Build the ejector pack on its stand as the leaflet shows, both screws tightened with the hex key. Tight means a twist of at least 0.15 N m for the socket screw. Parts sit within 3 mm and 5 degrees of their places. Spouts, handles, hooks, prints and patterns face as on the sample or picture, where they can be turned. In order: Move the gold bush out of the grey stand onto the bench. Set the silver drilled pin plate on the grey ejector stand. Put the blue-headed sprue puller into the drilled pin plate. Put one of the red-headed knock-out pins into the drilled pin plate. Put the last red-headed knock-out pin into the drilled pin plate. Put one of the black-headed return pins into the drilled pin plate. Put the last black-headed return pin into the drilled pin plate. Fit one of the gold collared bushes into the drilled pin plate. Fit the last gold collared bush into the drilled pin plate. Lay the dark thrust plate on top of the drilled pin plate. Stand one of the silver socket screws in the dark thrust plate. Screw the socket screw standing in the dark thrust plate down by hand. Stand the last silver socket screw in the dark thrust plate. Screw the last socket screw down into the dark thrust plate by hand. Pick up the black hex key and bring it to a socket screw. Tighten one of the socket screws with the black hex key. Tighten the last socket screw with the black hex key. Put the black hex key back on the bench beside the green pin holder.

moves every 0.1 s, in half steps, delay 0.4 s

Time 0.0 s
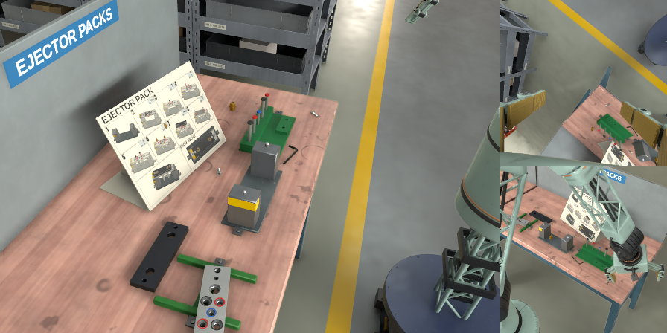C540 R628621610462590523518531407176e694455523

hold
R494502492500492498500
R484506478500482496500
R472510464500472494500
R465510454500464494500
R461510453500460494500
R461512452500460494500
R461512453500460494500
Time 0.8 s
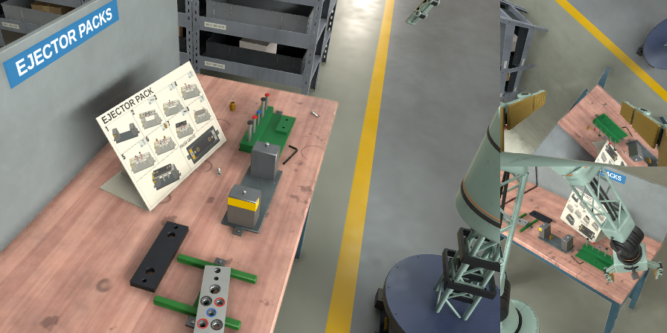C540 R626622608462590520526531408176e693455523

R463512450500460494500
R463512450500460494500
R461512451500460494500
R461512453500460494500
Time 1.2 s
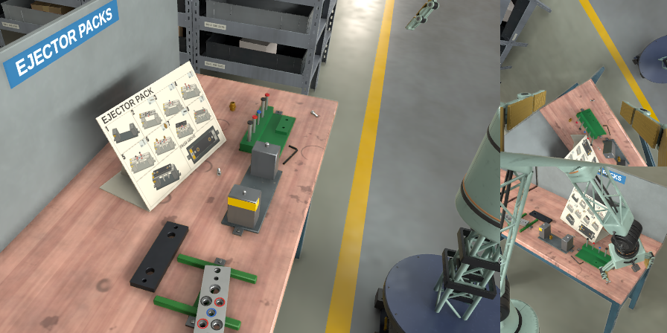C540 R618624598463592510551530419176e690456524

R463512452502462494500
R463512450502462496500
R463512450502460496500
R463512452504460496500
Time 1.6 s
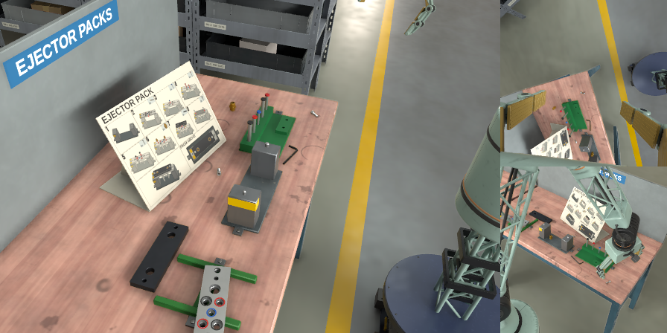C540 R612626589466594502571528435176e685457525

R461512452504460496500
R461510453504462498500
R461510453504462498500
R463512452504460498500
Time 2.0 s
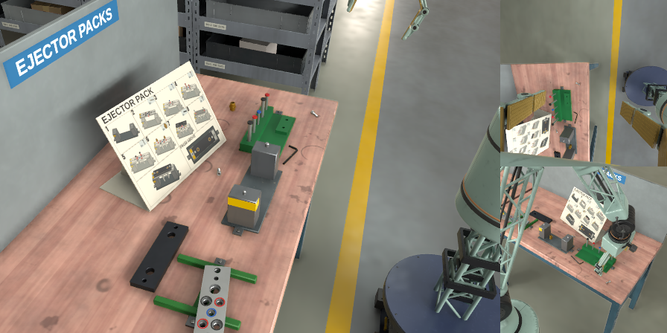C540 R603629578471596495589525462176e679458525

R463512450504460498500
R463512452504462500500
R463512452504462500500
R461512453506460500500
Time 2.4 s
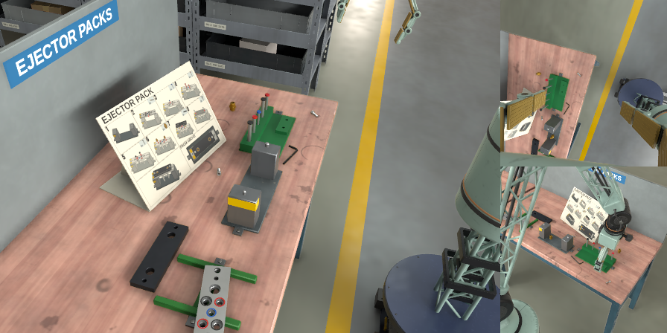C540 R596631570476597493596523485176e672459524

R461512452506460500500
R463512450506462500500
R463510452506462502500
R463510452504460502500
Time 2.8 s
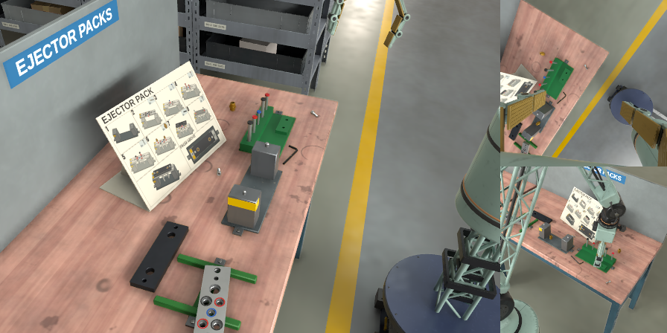C540 R589634560480598491597521514176e665460522

R461512453504460502500
R461512453504462504500
R461512452506462504500
R463510452506462504500
